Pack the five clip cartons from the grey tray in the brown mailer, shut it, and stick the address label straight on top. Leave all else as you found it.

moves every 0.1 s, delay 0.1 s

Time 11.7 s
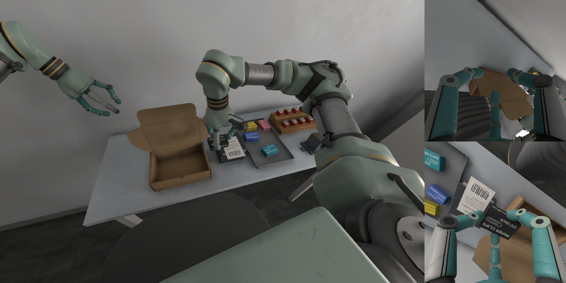C548 R503595332509600503404509472047t500469646i528516646m472516646e567546339 L410578357542589516517475595050t500533647i529484647m472484647e388542279 E480548

R432508481499501500500
R432514485
R433520490500501500500
R434523493500501501500
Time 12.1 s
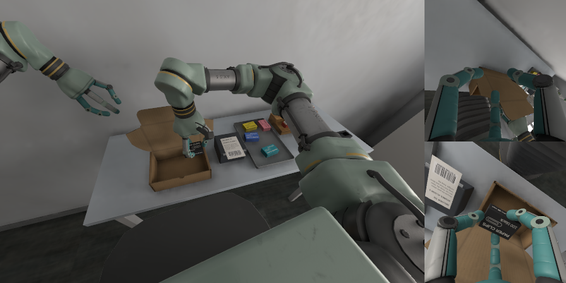C548 R483598327509600502404509473047t500469646i528516646m472516646e549548341 L410578357542589516517475595050t500533647i529484647m472484647e388542279 E480548

R437525495501502501500
R441525497
R452521498
R464515498
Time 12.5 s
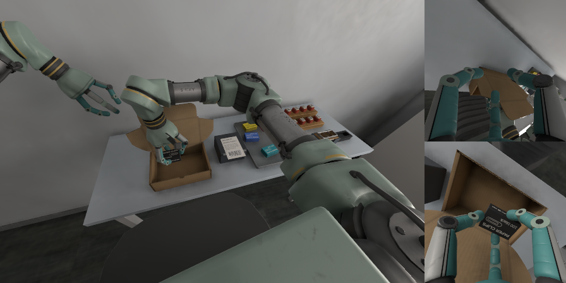C548 R461608325509600502404510475047t500469646i528516646m472516646e524554337 L410578357542589516517475595050t500533647i529484647m472484647e388542279 E480548

R480508499
R492503499500500501500
R499500499
hold
